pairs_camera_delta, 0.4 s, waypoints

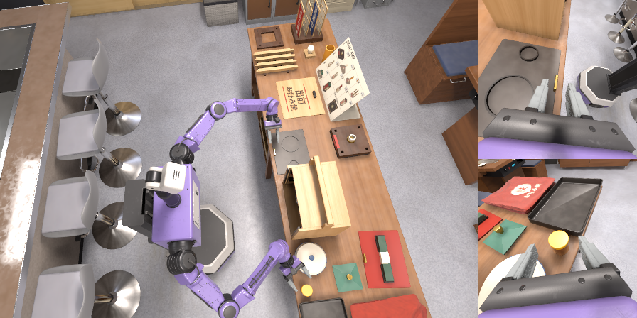R 297 583 1378, 55 81 22, -78 59 -22, 80. L 206 -107 1697, 12 95 27, -99 13 -1, 36. Base. Camera 1602, -4 -41 -91

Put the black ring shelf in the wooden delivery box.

R: position x=+0 y=+0 z=+0 | L: position x=+6 y=+52 z=+41 | base forward=+0 left=+0 turn_left=+0.0
